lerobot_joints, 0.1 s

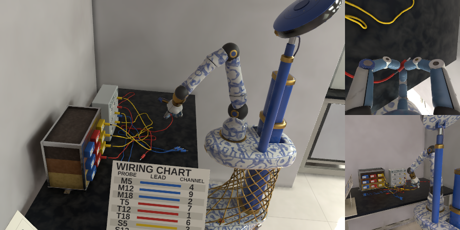R joints 40 12 44 129 126 -53 1, 421 -126 78, 11 -52 -85, -78 -57 26, 12, tips 0 -15 132, 11 6 131, -12 8 132. Torso joints 468. Base. Camera 710 1411 990, -17 -85 -50, -99 15 7
{"j1.pos": 39.6, "j2.pos": 12.1, "j3.pos": 44.0, "j4.pos": 128.5, "j5.pos": 125.7, "j6.pos": -52.6, "j7.pos": 1.5, "grip.pos": 8, "thumb_x.pos": 0.0, "thumb_y.pos": -14.6, "thumb_z.pos": 131.8, "index_x.pos": 10.9, "index_y.pos": 6.4, "index_z.pos": 130.9, "middle_x.pos": -11.6, "middle_y.pos": 8.0, "middle_z.pos": 132.0, "t1.pos": 467.9, "forward.pos": 0.0, "left.pos": 0.0, "turn_left.pos": 0.0}

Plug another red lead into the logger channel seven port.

{"j1.pos": 41.5, "j2.pos": 5.9, "j3.pos": 46.7, "j4.pos": 130.0, "j5.pos": 130.0, "j6.pos": -48.1, "j7.pos": -10.8, "grip.pos": 0, "thumb_x.pos": 0.0, "thumb_y.pos": -11.6, "thumb_z.pos": 130.8, "index_x.pos": 9.4, "index_y.pos": 5.9, "index_z.pos": 130.1, "middle_x.pos": -7.6, "middle_y.pos": 5.0, "middle_z.pos": 129.0, "t1.pos": 467.9, "forward.pos": 0.0, "left.pos": 0.0, "turn_left.pos": 0.0}
